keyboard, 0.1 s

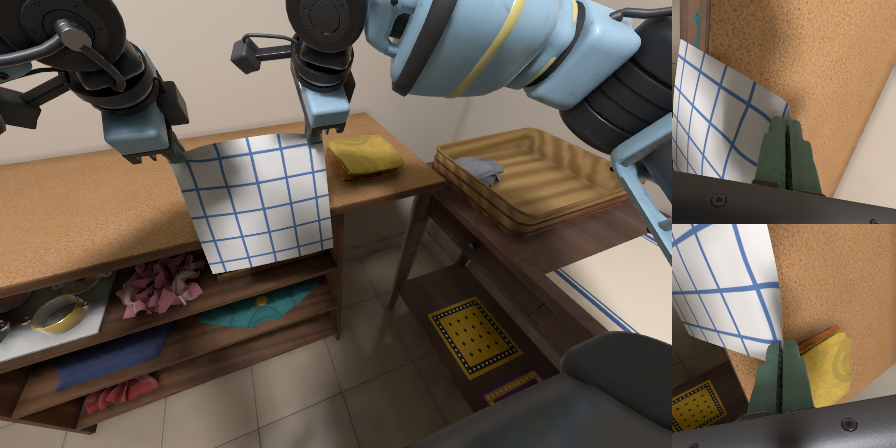R -40 184 403, -17 85 50, -28 -52 80, 2. L -237 184 336, -18 85 50, -29 -53 80, 2. Base. Head -19 45. Camera 1191, 0 70 71, 100 0 0

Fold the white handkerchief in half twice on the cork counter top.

R> a5 f16 w15 x1 L> a5 f15 w15 x1
